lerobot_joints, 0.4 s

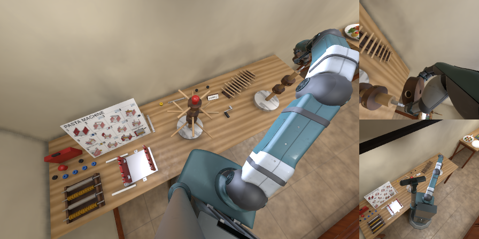R joints 9 52 51 26 -53, 852 -139 1255, 31 -53 -79, 86 51 0, 65, tips 15 6 124, 24 85 125, 6 85 125. Torso joints 807. Base. Camera -5 200 1737, 38 19 -90, 45 -89 0
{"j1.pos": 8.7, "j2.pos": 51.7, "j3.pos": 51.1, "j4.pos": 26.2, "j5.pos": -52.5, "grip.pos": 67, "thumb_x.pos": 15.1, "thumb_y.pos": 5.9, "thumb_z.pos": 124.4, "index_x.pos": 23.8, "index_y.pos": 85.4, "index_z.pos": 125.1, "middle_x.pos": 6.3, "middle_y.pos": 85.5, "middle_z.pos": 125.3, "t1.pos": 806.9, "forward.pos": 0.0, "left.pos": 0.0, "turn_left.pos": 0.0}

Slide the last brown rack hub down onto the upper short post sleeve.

{"j1.pos": 11.8, "j2.pos": 53.4, "j3.pos": 48.0, "j4.pos": 27.8, "j5.pos": -52.4, "grip.pos": 52, "thumb_x.pos": 15.3, "thumb_y.pos": 21.1, "thumb_z.pos": 123.6, "index_x.pos": 23.0, "index_y.pos": 77.8, "index_z.pos": 124.8, "middle_x.pos": 6.4, "middle_y.pos": 77.5, "middle_z.pos": 124.2, "t1.pos": 806.9, "forward.pos": 0.0, "left.pos": 0.0, "turn_left.pos": 0.0}
